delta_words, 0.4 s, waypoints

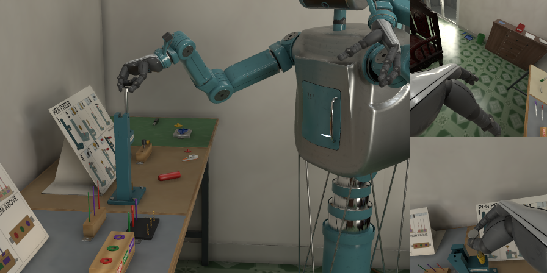R -229 301 1697, -30 63 -72, -92 2 40, 7, tips 15 29 124, 16 61 125, 6 39 74. L 355 187 1329, -71 62 -32, -61 -33 72, 96, tips 15 12 123, 21 -106 124, 4 -106 125. Base. Camera 628, 0 25 97, 100 0 0

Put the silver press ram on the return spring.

R right 1 down 34 close 7t501518494i503483494m500500500 L right 0
